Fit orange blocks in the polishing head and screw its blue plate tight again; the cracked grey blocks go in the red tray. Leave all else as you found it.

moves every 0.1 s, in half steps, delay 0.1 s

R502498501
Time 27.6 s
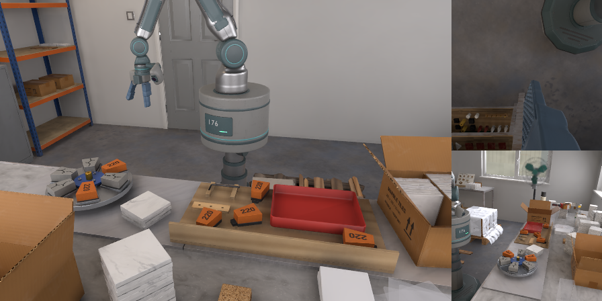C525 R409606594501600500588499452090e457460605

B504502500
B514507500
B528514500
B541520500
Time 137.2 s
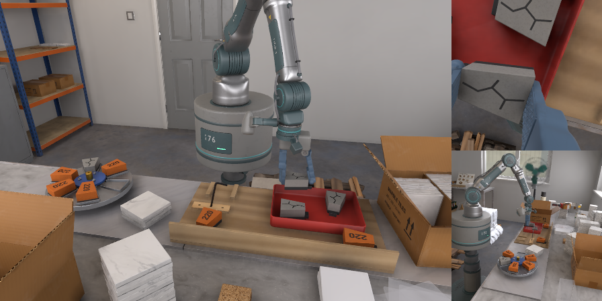C525 R544622454500600500402500517066e527477503

R499546502
R500550500
R498548506
R497546510
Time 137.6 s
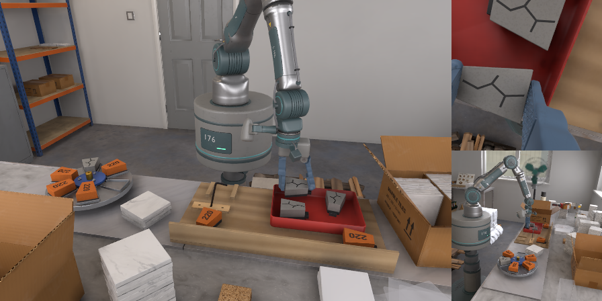C525 R544628452503600499402503518068e527482498

hold
R496530514
R496528514502498509500
hold
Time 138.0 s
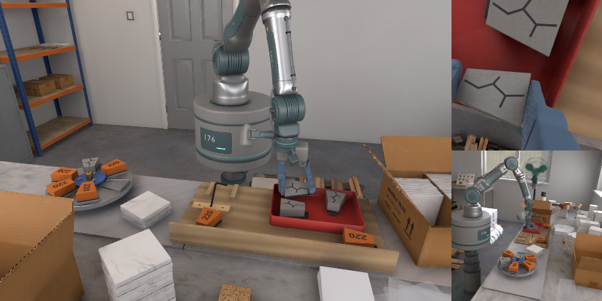C525 R544630453504600499402504518069e527482498

hold
R498510508
R497492503
R497470503
R498450501498498506500
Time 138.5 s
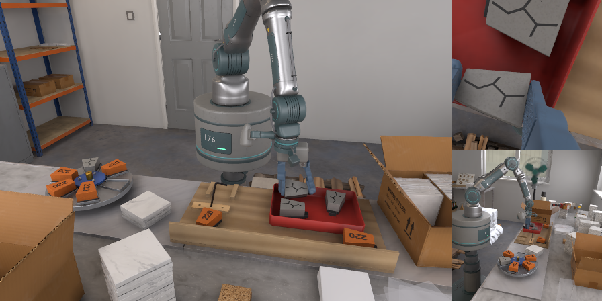C525 R544630453501600500402501518069e528482499

R498454501492500506500
R496476501485500510500
R496494499479500515500
R497494497477500517500
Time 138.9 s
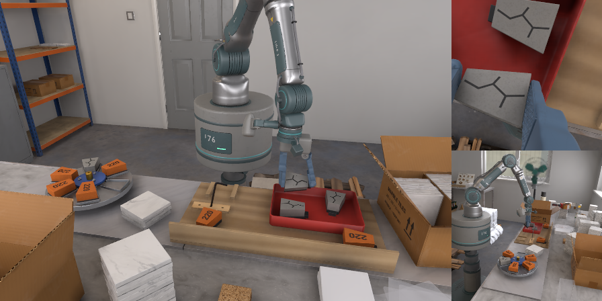C525 R543623452495600493402496518069e530477504

R497492495473500516500
R497490495472500513500
R497492497471500509500
R497492497469498506500
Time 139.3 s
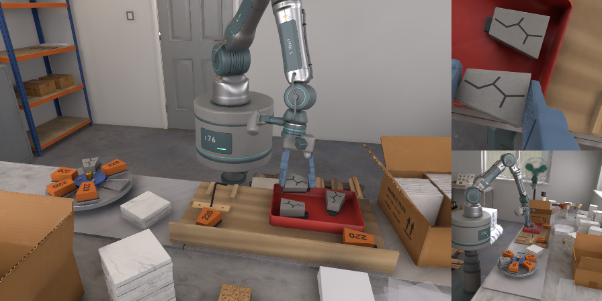C525 R542622451484596476402489519069e534476507

R499492496468498502500
R502490494469498498500
R502492494470500494500
R499492496469500492500
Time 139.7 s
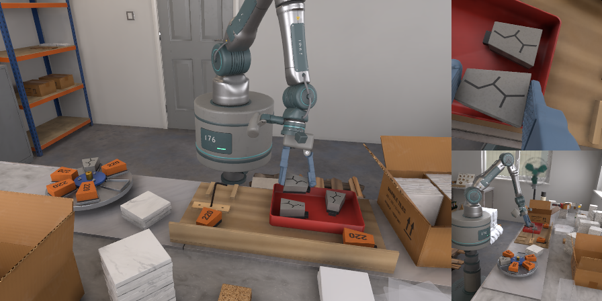C525 R542621450483589457402491520069e537476509

R501492498472500490500
R502492499473500491500
R502494499481500493500
hold
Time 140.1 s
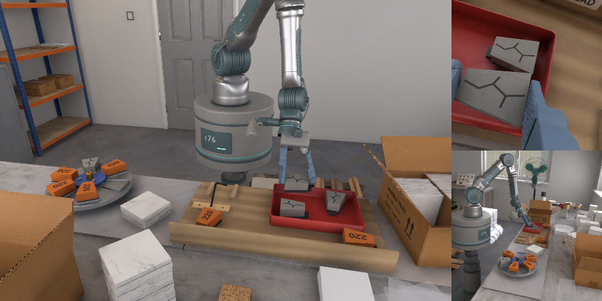C525 R542621449488581442402500521069e538477509

hold
hold
R498508501
R497524503
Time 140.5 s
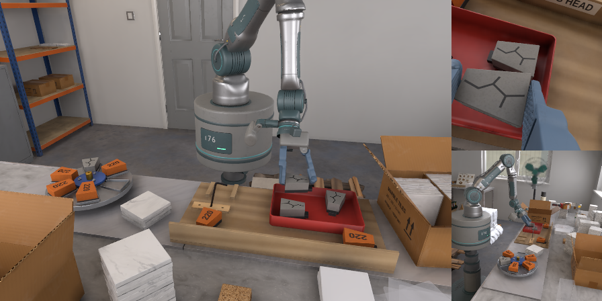C525 R542621448489578439402502521069e539478508

R497540503
R499546502
R499540502
R499528504
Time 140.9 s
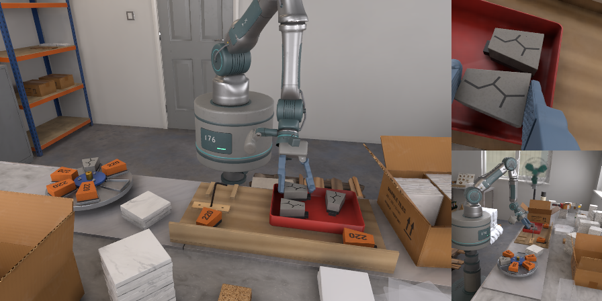C525 R542630448488578439402502521069e542485502

R499512504
hold
R499504504
hold
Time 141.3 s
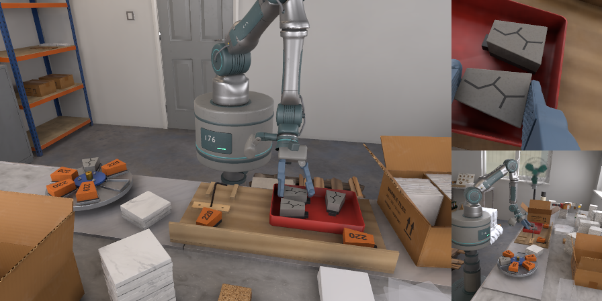C525 R542632448489578438402502521069e543487501

hold
R499500502502500501510
R499498502502500501509
hold
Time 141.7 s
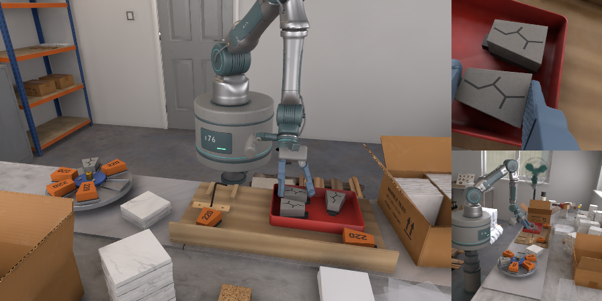C525 R542632448488578439402502520069e543487501

R498496501
R497492503
R495488505
R497480505
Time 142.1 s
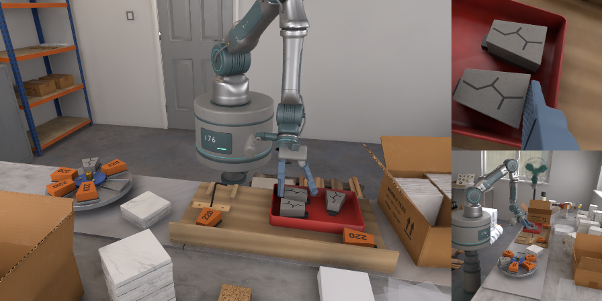C525 R542631448489578439402502521078e543486501

R497472503
R499460502
R499454502502500501500
R497462503508502502500
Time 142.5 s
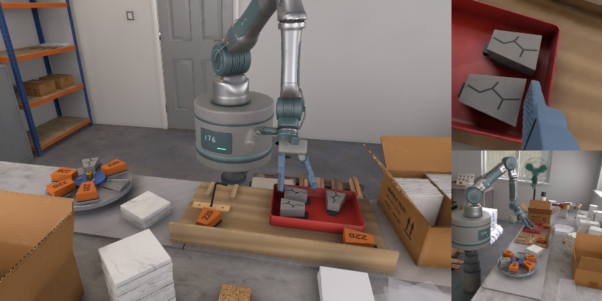C525 R542624449489579440402501521078e540480506

R496476501517502507500
R496486501525502509500
R498486501527500507500
R497484503528500505500
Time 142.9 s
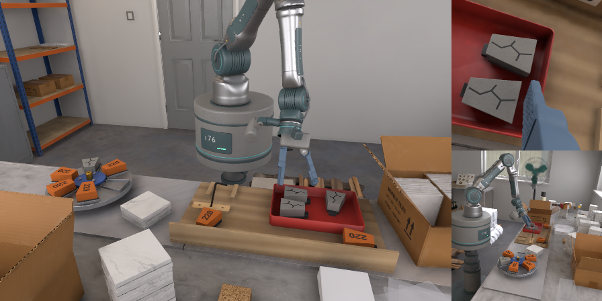C525 R541621449484586452402494521078e537476509

R496482501526502505500
R498484501526502503500
R498486501527502499500
R498484501526502495500
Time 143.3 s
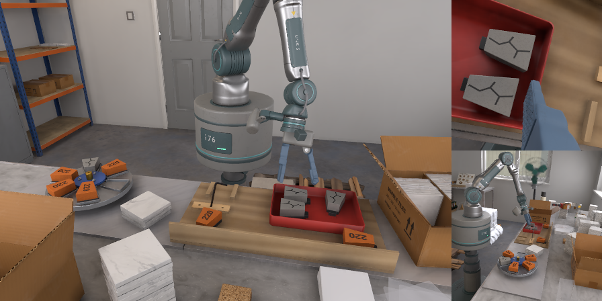C525 R541618448482592466403489521078e534474510

R499482502527504491500
R501482504528504487500
R501482504529502485500
R501482504527500482500
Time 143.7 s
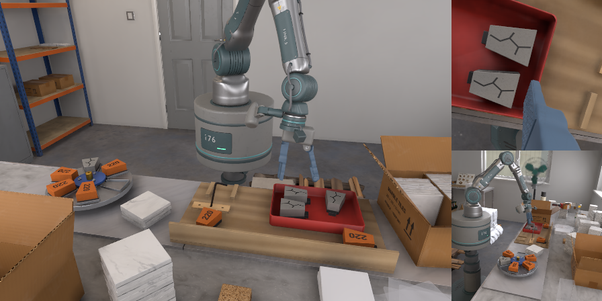C525 R541615448489599487403492521078e528473508

R503484505524500481500
R503486503519500484500
R501492502511500490500
hold
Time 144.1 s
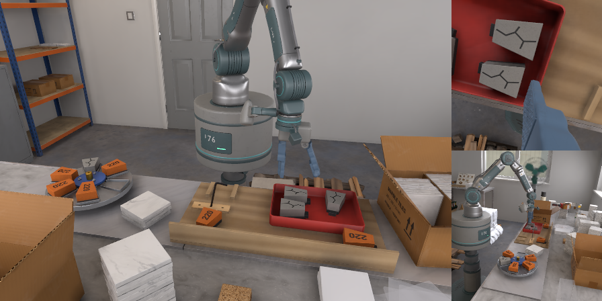C525 R542612448500600500402500521078e524474506

R499498504
hold
hold
R506492493
R519484476
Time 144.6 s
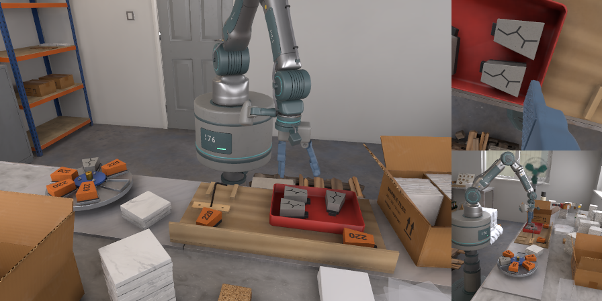C525 R542612448500600500402500521078e524474506

R541484447
R561490419500502500500
R574496402
R577496396498504499500
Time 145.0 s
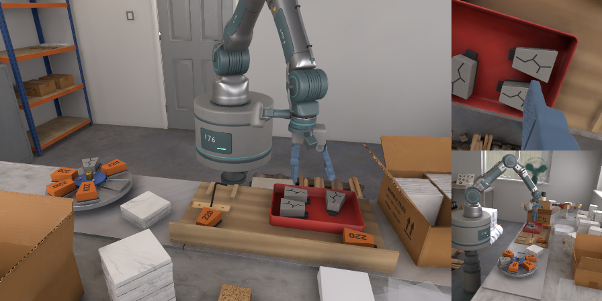C525 R553611433500600501402499522078e529482499

R577498396
R577500396
R570518407498502499500
R558542422
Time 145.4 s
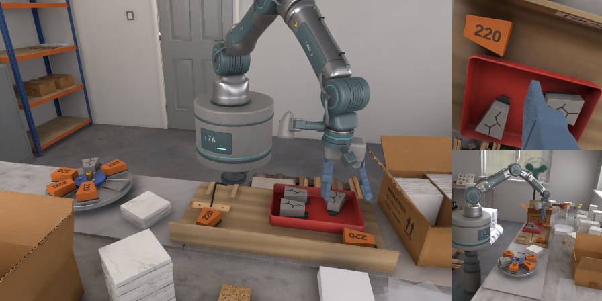C525 R567612412499600501403499523078e537499489

R541560447
R523558467
R510540484
R503516495
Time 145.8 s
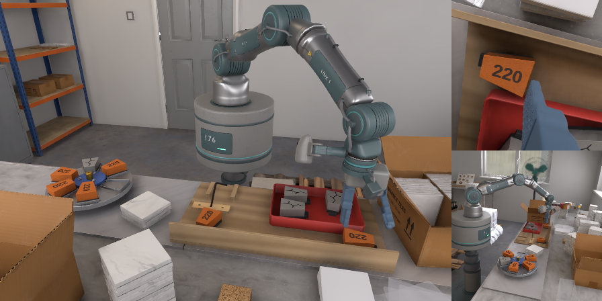C525 R574623403499600501403499524078e541515482

hold
hold
R499498504
R497502503
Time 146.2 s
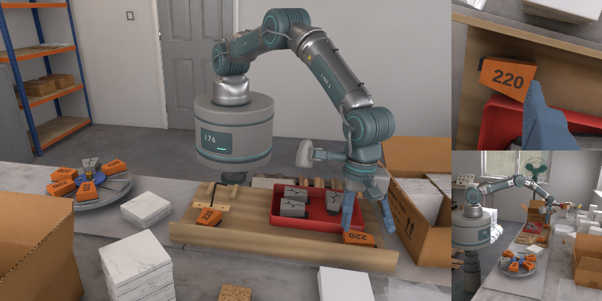C525 R574624403500600500403500524078e541516482

R491514504500502500500
R486528505500504500500
R489536503
R495534503
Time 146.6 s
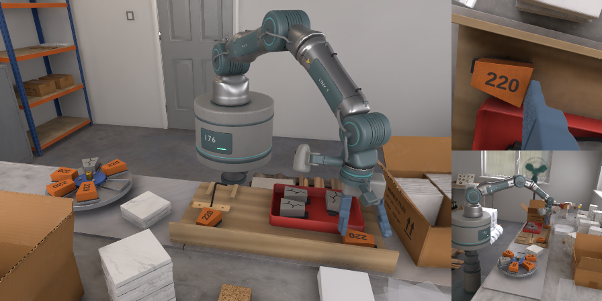C525 R572629403500600500403500525078e541518481

R499528502
R501520502
R501512502
hold
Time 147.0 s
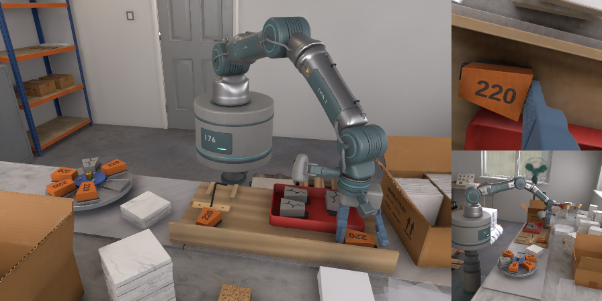C525 R572634403500600500403499525078e541522480

hold
R499496504501500498460
R499496502500500500460
R499496502500500500460
R501496502498500499460
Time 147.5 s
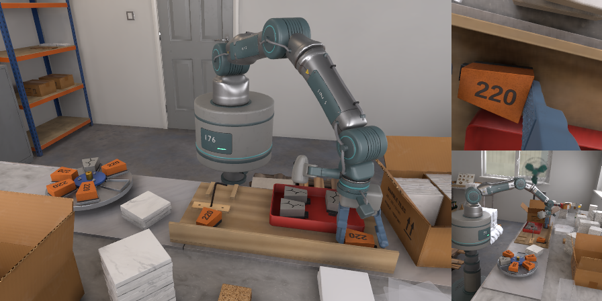C525 R572634403500600500403500525066e541522480

R499496504498500499490
R499496504500500500490
R499492504500500500490
R499474502
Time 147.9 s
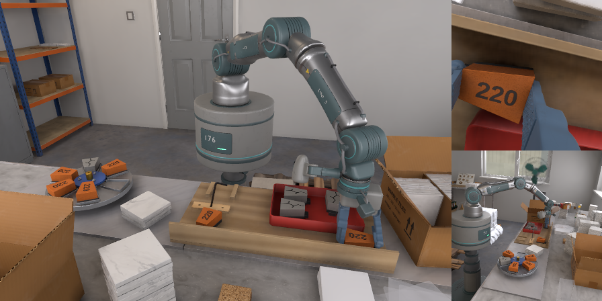C525 R572634403500600500403500525066e541521480

R499454502
R499444502
R499450504
R499468504
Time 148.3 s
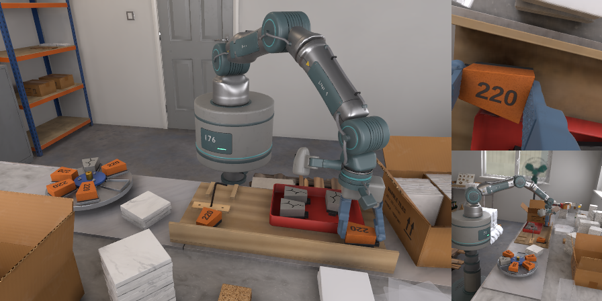C525 R572626403500600499403500525066e541516482

hold
hold
hold
R497490503
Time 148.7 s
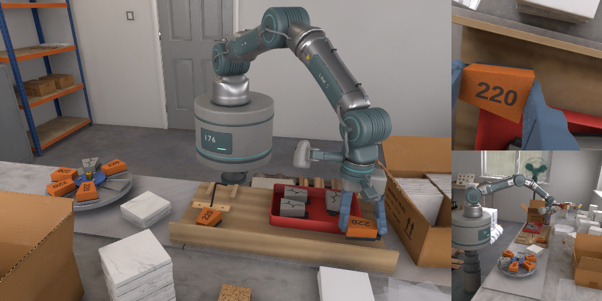C525 R572624403500600500403500525066e541515482

R488470505
R477444510500502500500
R458416518501508498500
R441402526502516499500
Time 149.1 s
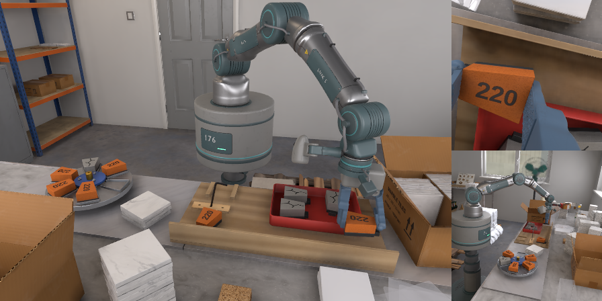C525 R570618404500600500404500526066e538507485

R418410534504532499500
R398434541506548500500
R384464548509564498500
R378482548509574498500
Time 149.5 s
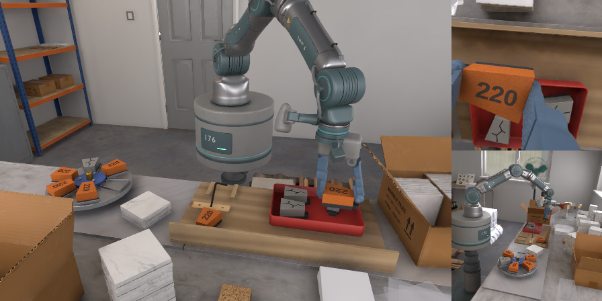C525 R556603410501600501411500545066e530493490

R375494550509578498500
R375496550509578498500
R375496550509578498500
R377496550509578498500
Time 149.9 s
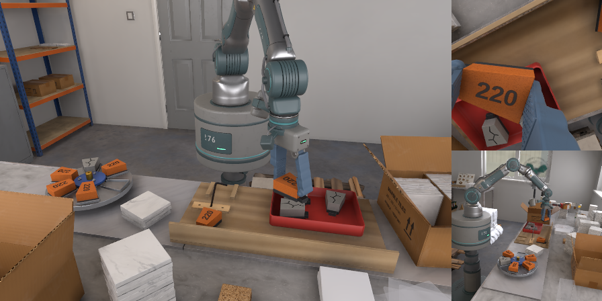C525 R531601419504600505445498584066e516483494

R378496548509578498500
R378498548509578498500
R376498548509578498500
R378496548509578498500
